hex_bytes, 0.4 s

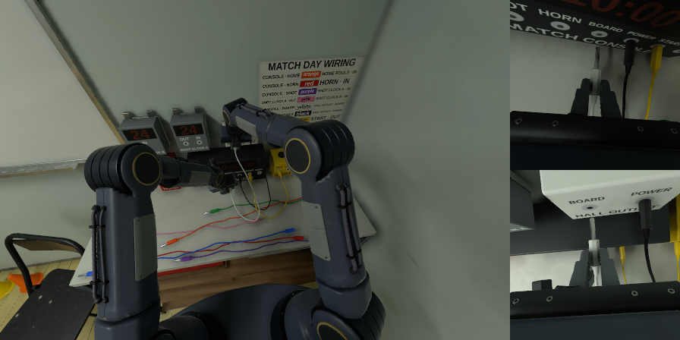R -82 478 592, -13 90 41, 99 7 16, 13. L -116 668 526, 18 87 46, 95 -28 16, 13. Base. Camera 726, 0 72 69, 100 0 0

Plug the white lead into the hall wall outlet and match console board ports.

82E7F9821800800800FFF834805825800800800FF7800800800
